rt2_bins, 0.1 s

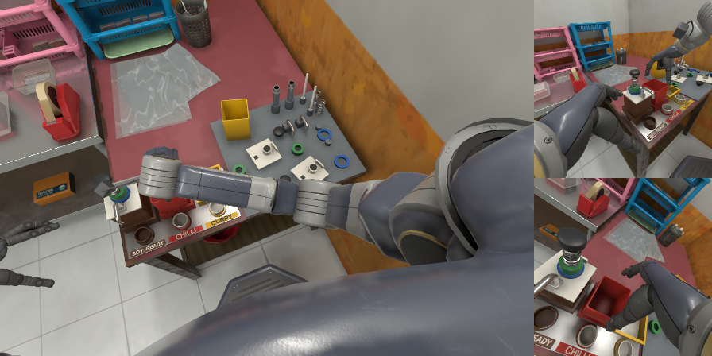R 466 124 150, 2 14 -99, 100 2 2, 96, tips 15 -11 123, 24 101 126, 6 105 125, -10 41 58, -21 40 54. L 349 374 191, 4 -61 -79, -92 28 -26, 96, tips 15 12 123, 21 -106 124, 4 -106 125, -13 -107 122, -28 -104 102. Base. Head -22 64. Camera 90 -21 763, 41 -16 -90, -37 -93 0

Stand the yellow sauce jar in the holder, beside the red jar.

0 135 117 130 126 128 125 0 128 128 128 128 128 128 128 128 128 128 128 130 128 127 130 128 128 128 128 128 128 0 128 128 128 128 128 128 128 128 128 128 128 128 128 128 128 128 128 128 128 128
